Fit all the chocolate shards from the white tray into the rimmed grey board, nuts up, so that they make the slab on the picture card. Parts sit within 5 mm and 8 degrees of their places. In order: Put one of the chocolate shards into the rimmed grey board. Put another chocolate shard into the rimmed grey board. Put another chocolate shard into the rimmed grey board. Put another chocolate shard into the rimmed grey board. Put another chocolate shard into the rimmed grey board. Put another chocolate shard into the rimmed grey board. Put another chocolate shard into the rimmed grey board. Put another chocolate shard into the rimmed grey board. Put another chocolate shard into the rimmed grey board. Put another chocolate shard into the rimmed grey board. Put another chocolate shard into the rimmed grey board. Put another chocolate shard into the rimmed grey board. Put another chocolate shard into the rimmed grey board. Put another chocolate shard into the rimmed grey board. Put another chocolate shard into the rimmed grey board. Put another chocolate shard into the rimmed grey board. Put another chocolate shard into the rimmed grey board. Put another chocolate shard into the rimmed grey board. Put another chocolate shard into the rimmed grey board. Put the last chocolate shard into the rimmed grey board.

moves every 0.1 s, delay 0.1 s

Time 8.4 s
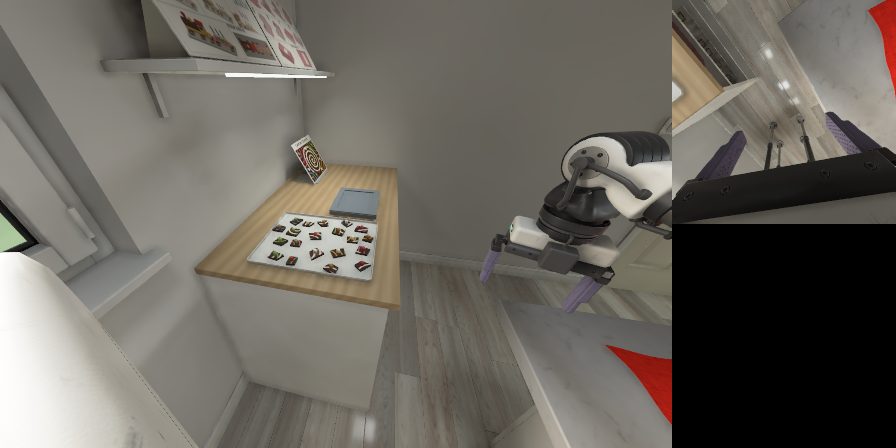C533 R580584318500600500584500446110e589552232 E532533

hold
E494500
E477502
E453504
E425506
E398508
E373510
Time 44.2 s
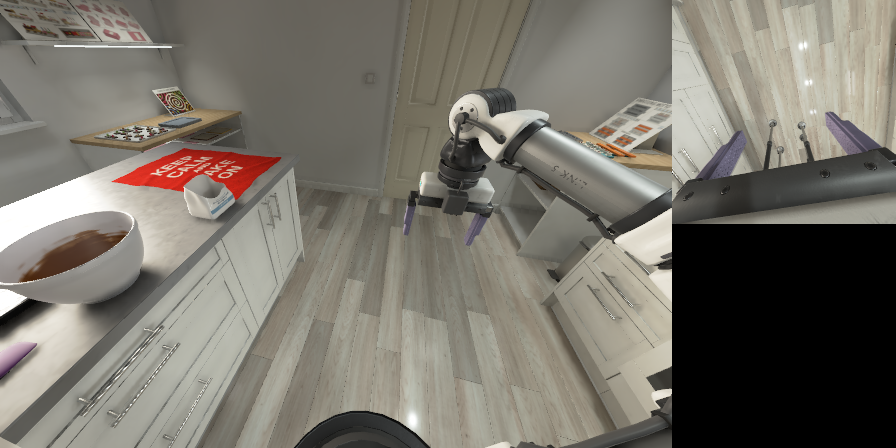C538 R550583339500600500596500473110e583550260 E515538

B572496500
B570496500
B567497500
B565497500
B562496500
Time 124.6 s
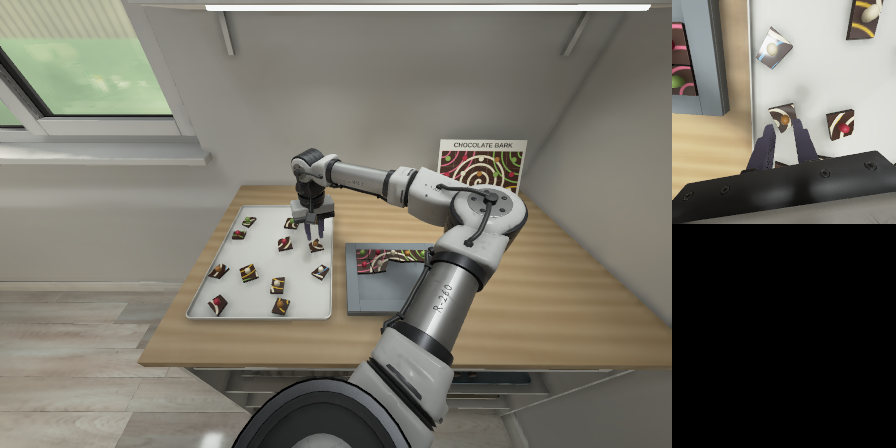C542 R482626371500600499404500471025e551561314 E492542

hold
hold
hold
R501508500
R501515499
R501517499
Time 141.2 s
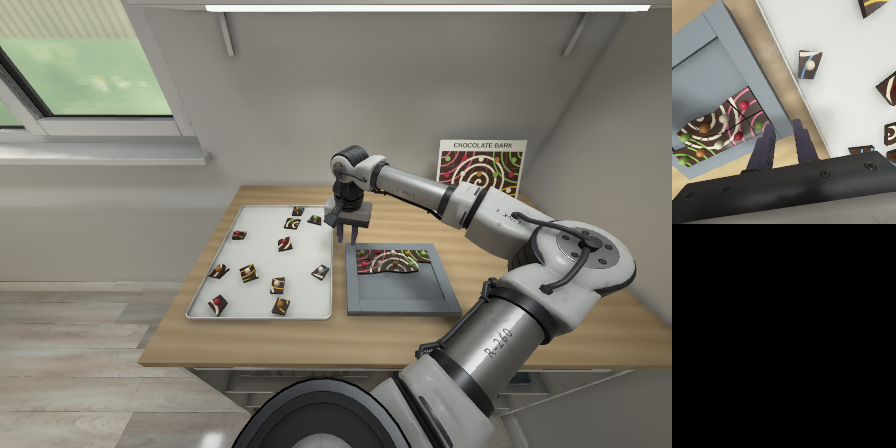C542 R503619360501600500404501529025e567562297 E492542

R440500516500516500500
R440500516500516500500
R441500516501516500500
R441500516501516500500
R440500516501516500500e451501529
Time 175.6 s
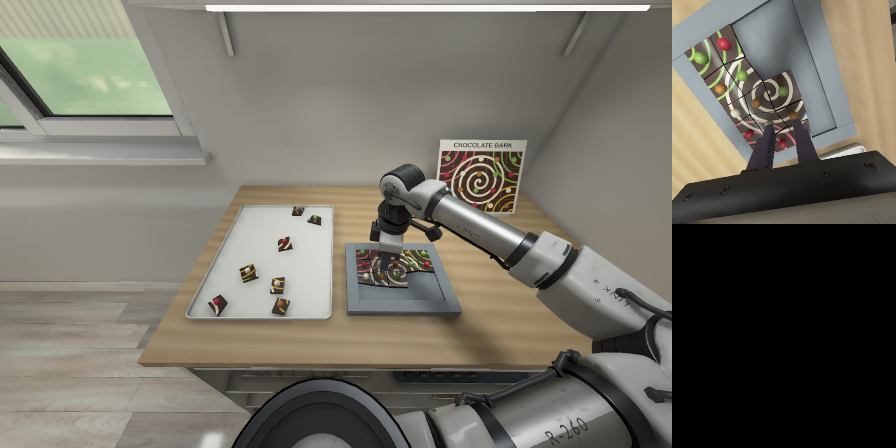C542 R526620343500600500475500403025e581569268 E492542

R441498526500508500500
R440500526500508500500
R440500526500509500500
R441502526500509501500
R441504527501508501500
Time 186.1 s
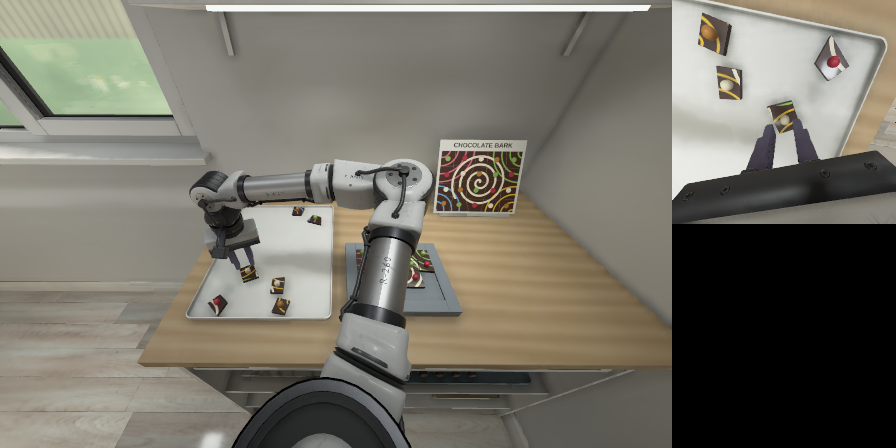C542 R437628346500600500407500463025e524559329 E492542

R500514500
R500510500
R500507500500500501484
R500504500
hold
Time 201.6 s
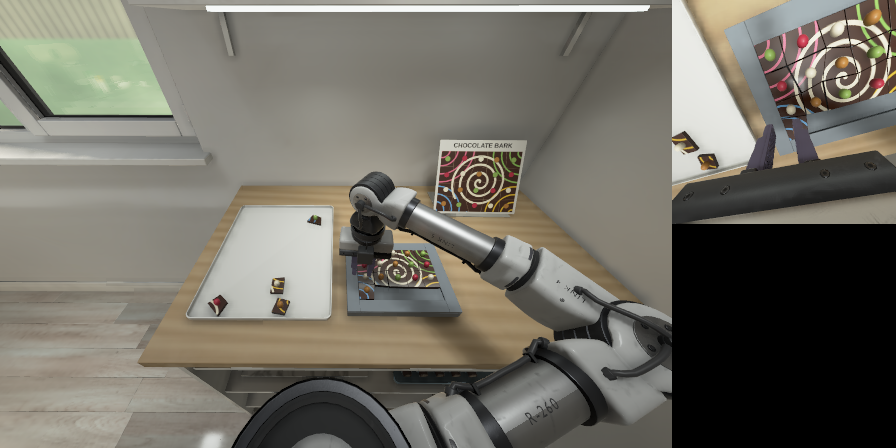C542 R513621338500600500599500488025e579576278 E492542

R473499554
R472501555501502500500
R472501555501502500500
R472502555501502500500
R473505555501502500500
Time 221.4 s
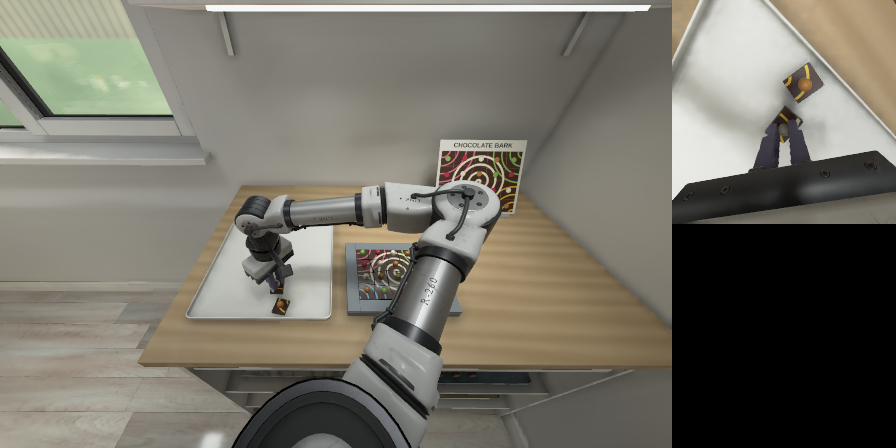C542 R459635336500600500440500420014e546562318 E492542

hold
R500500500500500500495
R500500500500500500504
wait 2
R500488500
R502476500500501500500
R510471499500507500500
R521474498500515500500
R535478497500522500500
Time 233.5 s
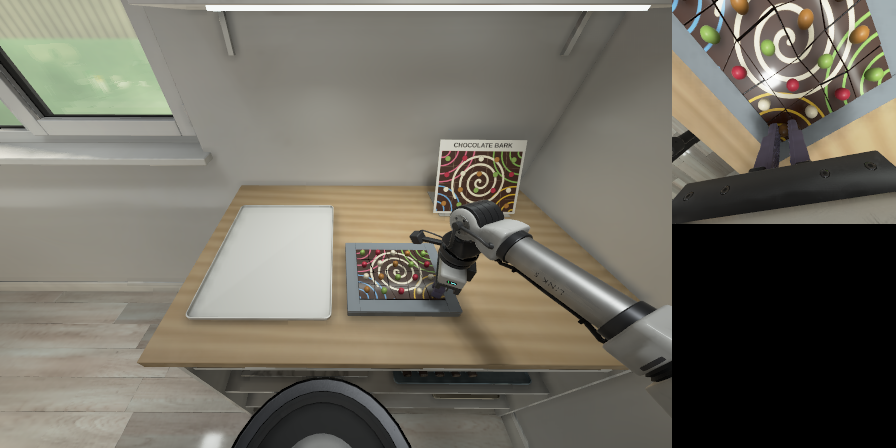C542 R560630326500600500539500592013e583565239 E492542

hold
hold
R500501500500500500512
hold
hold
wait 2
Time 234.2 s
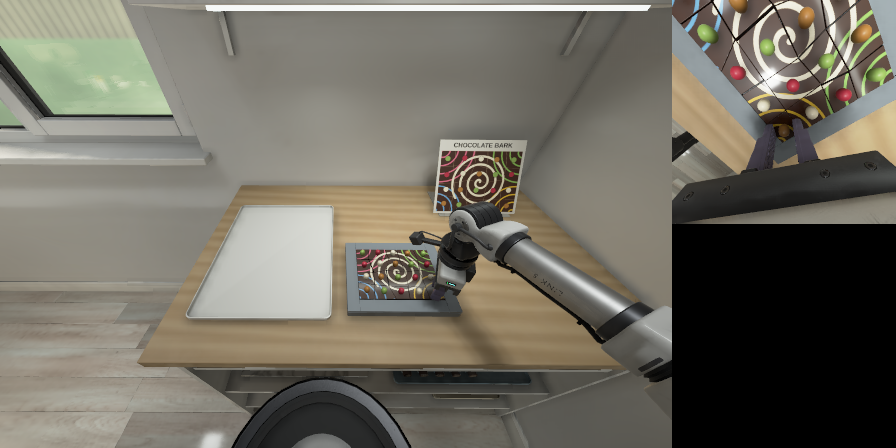C542 R560631326500600500539500592025e583565239 E492542

hold
R500490500
R500478500500500500540
R498464504500500500540
R495454509500500500540
R494445511499500500540
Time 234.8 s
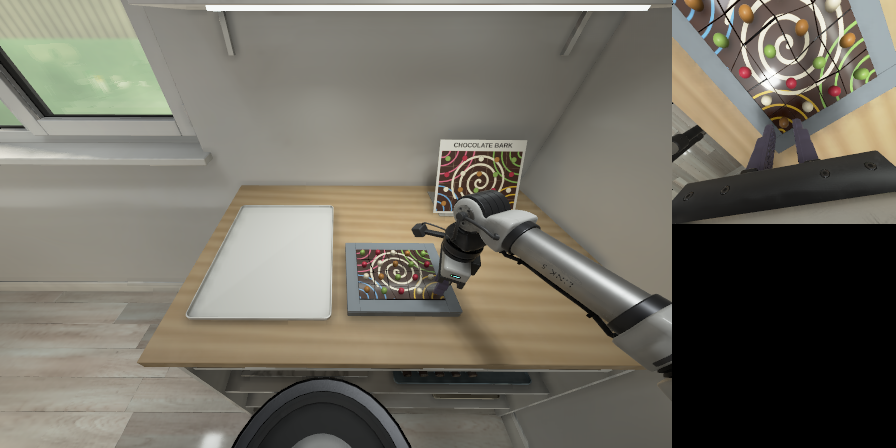C542 R560622327500600500539500592030e582561239 E492542

R494442510499500500540
R495454509500500500540e494482511
R496471507500500500537
R497487505
R499496502
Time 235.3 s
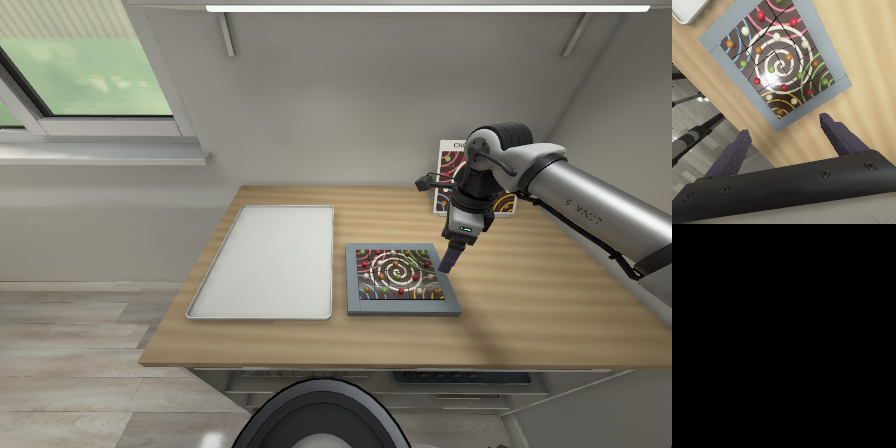C542 R557597332500600500539500592102e578550245 E492542

hold
hold
R500500500
hold
hold
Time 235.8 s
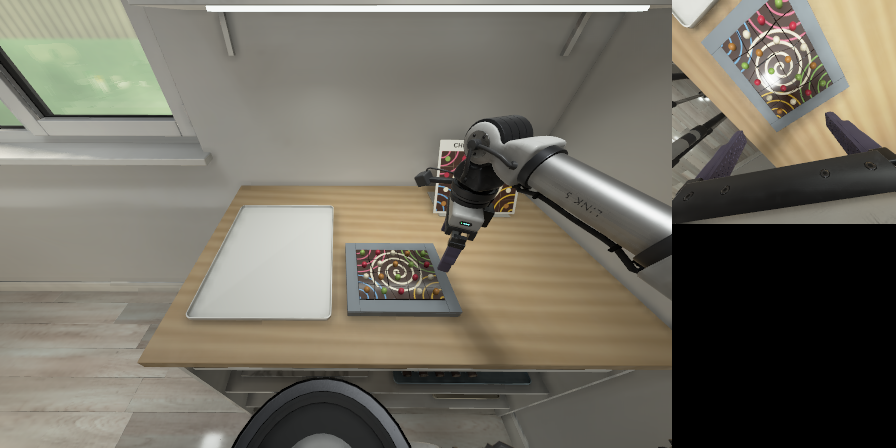C542 R557596332500600500539500592110e578549245 E492542

hold
hold
hold
hold
hold
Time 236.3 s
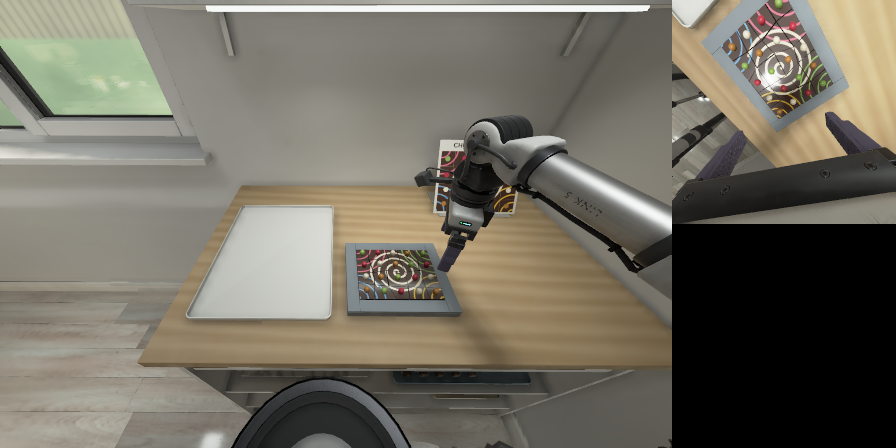C542 R557596332500600500539500592110e578549246 E492542

done
